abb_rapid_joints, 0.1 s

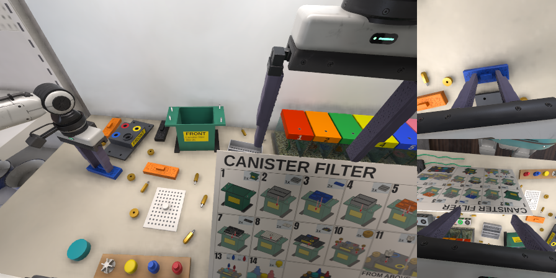R joints 117 29 -81 105 -61 103 -99, 362 -91 320, 1 0 -100, 0 100 0, 128. L joints 69 74 -79 97 83 -81 15, 428 439 30, 0 0 -100, 12 99 0, 46. Torso joints 395. Base. Head 12 45. Camera 150 17 516, 69 14 -71, 20 -98 0
T_ROB_R: MoveAbsJ [116.8,29.1,-81.4,105.1,-61.4,103.4,-98.6], vmax, fine, tool0;
T_ROB_R: g_MoveTo 128.0;
T_ROB_L: MoveAbsJ [68.6,74.4,-78.7,97.0,83.3,-81.5,15.4], vmax, fine, tool0;
T_ROB_L: g_MoveTo 45.7;
Set_torso [394.9];
Set_base [0.0,0.0,0.0];
Set_head [11.7,45.0];

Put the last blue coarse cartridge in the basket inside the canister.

T_ROB_L: g_MoveTo 23.7;
Set_base [-0.2,0.0,0.0];
